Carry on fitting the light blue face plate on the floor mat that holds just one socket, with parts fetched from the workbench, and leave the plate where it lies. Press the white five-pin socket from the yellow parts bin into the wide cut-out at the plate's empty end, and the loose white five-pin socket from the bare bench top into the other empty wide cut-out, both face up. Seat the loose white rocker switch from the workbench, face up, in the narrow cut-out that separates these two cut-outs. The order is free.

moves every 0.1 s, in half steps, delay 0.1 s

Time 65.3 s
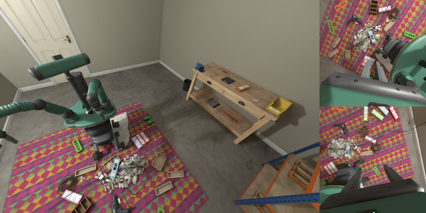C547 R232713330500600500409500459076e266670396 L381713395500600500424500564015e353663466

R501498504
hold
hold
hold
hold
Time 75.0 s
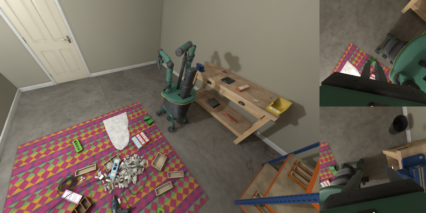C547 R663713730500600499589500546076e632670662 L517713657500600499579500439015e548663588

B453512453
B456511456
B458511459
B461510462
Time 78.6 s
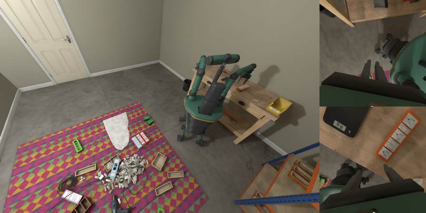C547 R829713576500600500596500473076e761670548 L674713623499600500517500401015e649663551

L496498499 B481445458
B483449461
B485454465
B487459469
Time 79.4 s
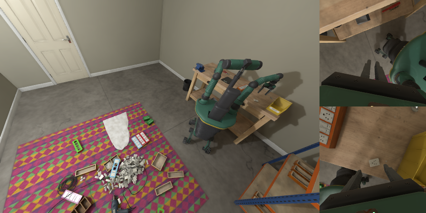C547 R868713526499600500589500455076e795670512 L724713601499600500498500400015e686663536

hold
hold
hold
hold
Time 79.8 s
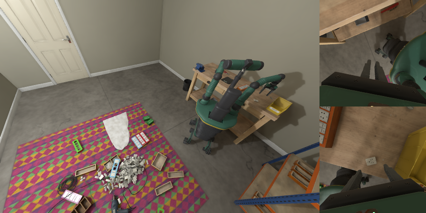C547 R868713525500600499589500455076e796670510 L725713602500600500497500400015e687663535

hold
hold
hold
hold
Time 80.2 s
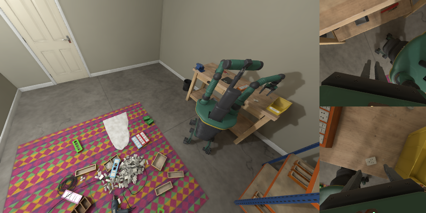C547 R869713525500600499589500455076e797670511 L725713601500600500497500400015e687663535

hold
R496520501
R495546504
R493568505502498499500
R494574506
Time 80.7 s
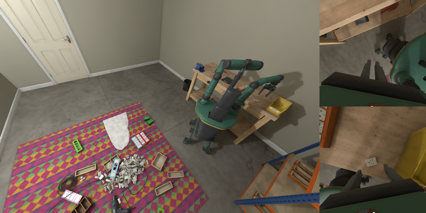C547 R869720525500600500589500455076e794669510 L725713601500600500497500400015e687663535

R495566504
R497548503
R496524501
hold
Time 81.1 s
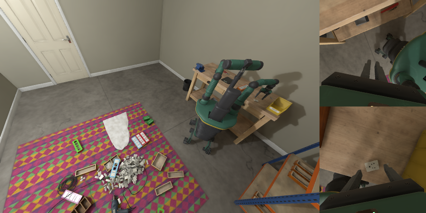C547 R868733526500600500589500455076e792668510 L725713601500600500497500400015e687663535

hold
R497496499
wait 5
R497494499
R497492499
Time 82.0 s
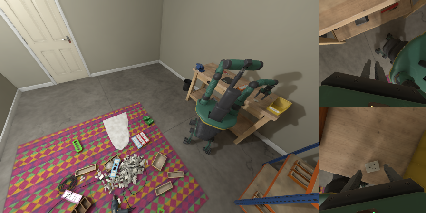C547 R868734526500600500589500455076e792668509 L725713601500600500497500400015e687663535

hold
hold
hold
R496508499
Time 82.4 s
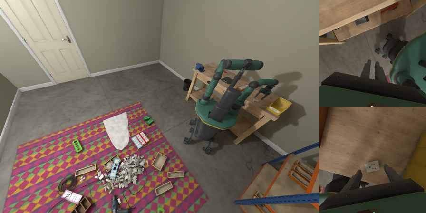C547 R868733526500600500589500455076e792668509 L725713601500600500497500400015e687663535

R496520499
R496528499
R497532499
R497528499
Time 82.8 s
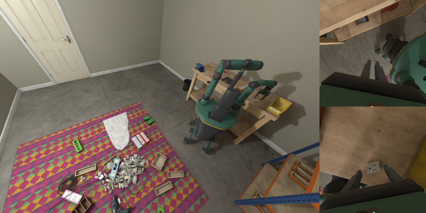C547 R868739526500600500589500455076e791668510 L725713601500600500497500400015e687663535

R497520499
R497510499
hold
hold
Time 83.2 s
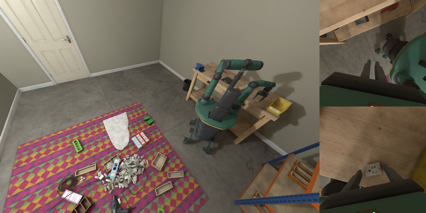C547 R868743526500600500589500455076e791668510 L725713601500600500497500400015e687663535

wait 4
R498496501
R498498501500500500460
R498498501500500500460
R497498499500500500460
R497496499500500500460
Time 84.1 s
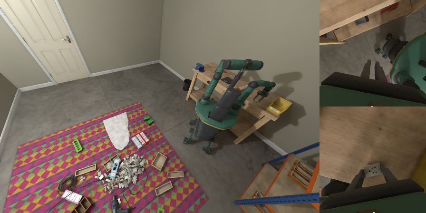C547 R868743527500600500589500455056e791668510 L725713601500600500497500400015e687663535

R497496499500500500490
R497496499499500498490
R497496499499500498490
hold
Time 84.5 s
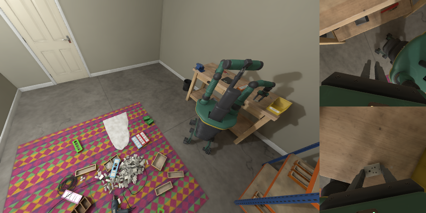C547 R868743527500600500589500455055e791668510 L725713601500600500497500400015e687663535

hold
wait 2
R497478499
R497456499
R495430498
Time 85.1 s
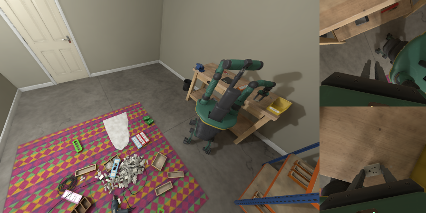C547 R868739527501600500589499455055e791668509 L725713601500600500497500400015e687663535

R490410495500498500500
R480402490501486502500
R474406488501470502500
R474424488499464503500
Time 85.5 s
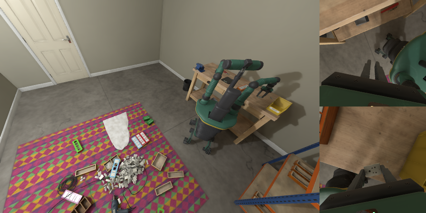C547 R864720525500600500594500465055e790667507 L725713601500600500497500400015e687663535

R477444489499464503500
R485470493501476502500
R492488496500492500500
hold
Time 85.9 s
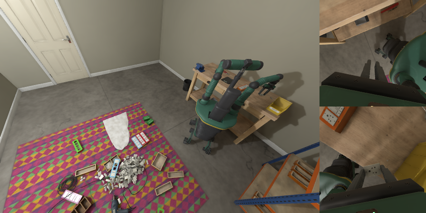C547 R862713524499600500598501482055e789667505 L725713601500600500497500400015e687663535

hold
hold
B501502501
B502507506
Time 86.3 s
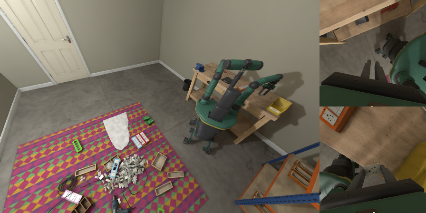C547 R861713524499600500598501482055e789667506 L725713601500600500497500400015e687663536

B505515512
B508524518
B510532523
B511539529
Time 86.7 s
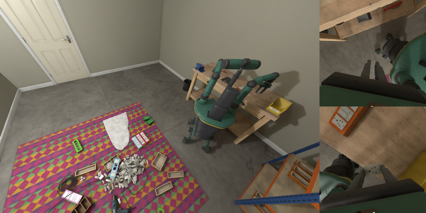C547 R853713539499600500599501487055e780666516 L712713608499600500503500400015e677663541

B513546534
B515551538
B517555541
B517559545
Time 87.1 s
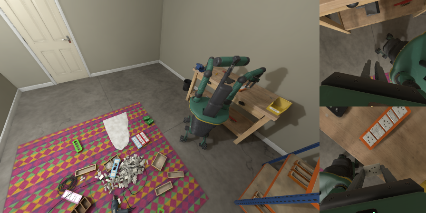C547 R828713569499600500600501498055e760666538 L681713622500600500514500401015e655663551

B518562547
B518564548
B518566549
B518566549
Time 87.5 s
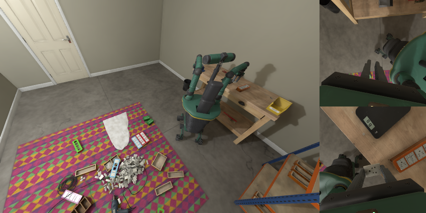C547 R793713604500600499599501513055e730667563 L639713634500600500529500404015e624663559

B519564548
B518561546
B517558544
B515554541
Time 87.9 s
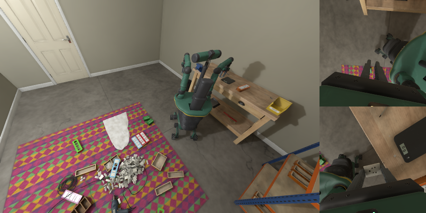C547 R754713632500600499596500528055e698667582 L597713639500600500543500410015e594663563

B514548536
B513542532
B511536527
B509529522
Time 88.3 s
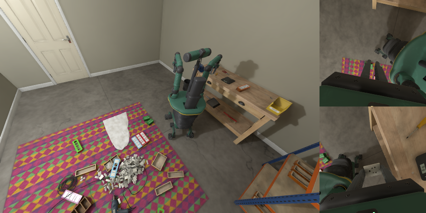C547 R724712648500600499593500537055e674667593 L567713639500600500552500414015e572663563

B506521516
B504513510
R508500497501500502500
B502500502
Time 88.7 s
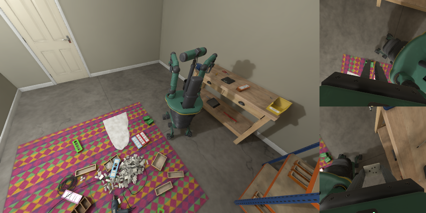C547 R714712652500600500591500541055e666667596 L558713638500600500554500416015e565663563

B505499504
B508499508
B512499511
B516499515
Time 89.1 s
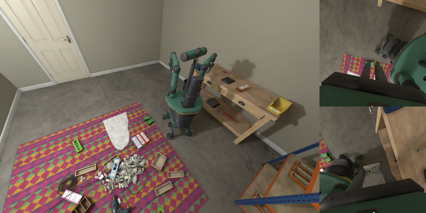C547 R712713658499600500590501543055e665667601 L557713640500600500556500417015e564663565

B519498518
B522498521
B525497524
B528497528
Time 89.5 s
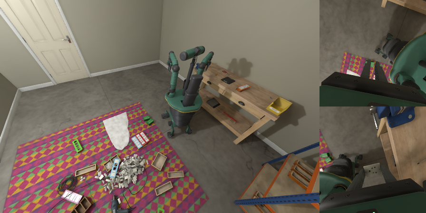C547 R704713674499600500587501548055e660667614 L550713646500600500562500421015e563663572

B532497531
B535497534
B538497537
B541497539
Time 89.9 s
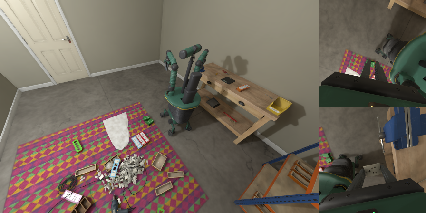C547 R689713699500600499582501557055e652667634 L539713655500600500570500428015e559663582

B544497542
B547497545
B549496548
B551496550
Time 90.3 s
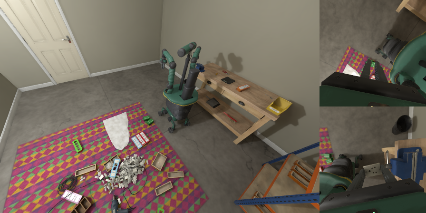C547 R665713728500600499573501568055e637667659 L522713664500600500579500439015e553663594

B554497552
B557497554
B559496557
B561496559
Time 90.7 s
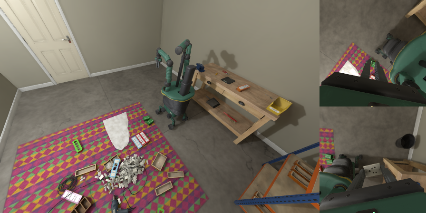C547 R630713760500600499560501580055e615667687 L500713672500600500588500453015e542663609

B563496560
B564496562
B566497564
R499496496 B567497565
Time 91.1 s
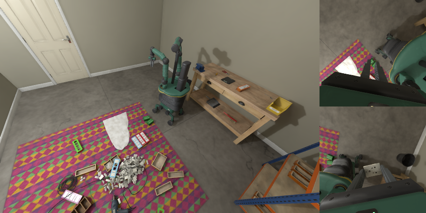C547 R585713788500600499544501590055e584667713 L475713676500600500596500471015e528663622

B569497567
B570496568
B571496568
B572496569
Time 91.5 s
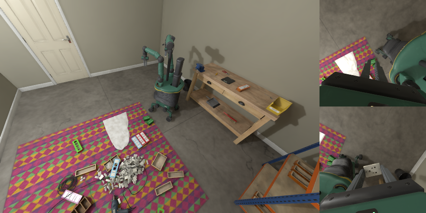C547 R530713807500600499524501597055e545667734 L446713675500600500600500492015e510663634

B573497570
B573497571
B573497571
B575498571
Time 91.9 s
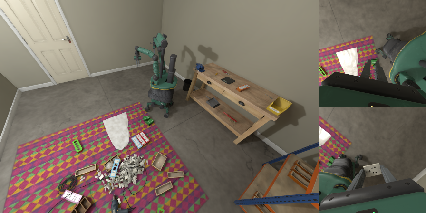C547 R473713817499600499502501600055e502666746 L420711669499600499599501514015e489663641

B575497571
B574497572
B573497571
B572495570
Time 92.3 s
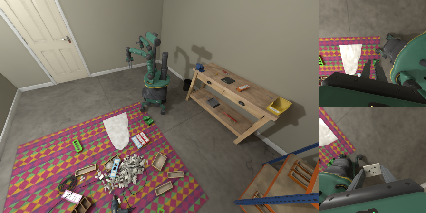C547 R409712808501600500479500598055e455666748 L390713653500600500593500536015e465663643

B571495570
B571496569
B570496568
B569496567
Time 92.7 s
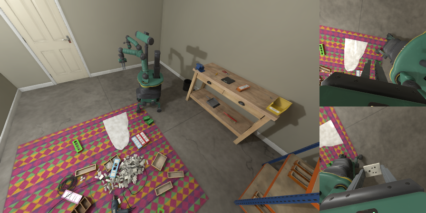C547 R353713791501600499459501591055e410666742 L368712635500600500583500555015e443663641

B568497566
B567497564
B565496563
B564496562
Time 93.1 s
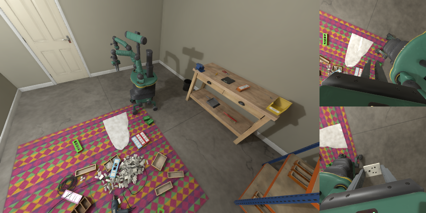C547 R305712763501600500441501581055e371666726 L352712613500600500570500571015e424663634

B562497560
B560497557
B557496555
B555496554
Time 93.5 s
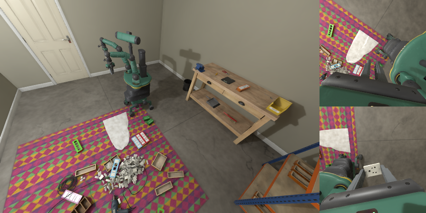C547 R267712730501600500427501569055e339666706 L341712591500600500556500583015e408663625

B553497551
B551497549
B548496546
B545496544
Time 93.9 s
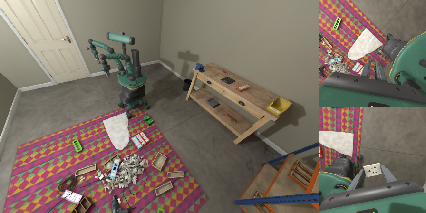C547 R241712697501600500418501557055e315666684 L335712571500600500543500590015e395663615

B542497541
B539498539
B538500537
B537499533
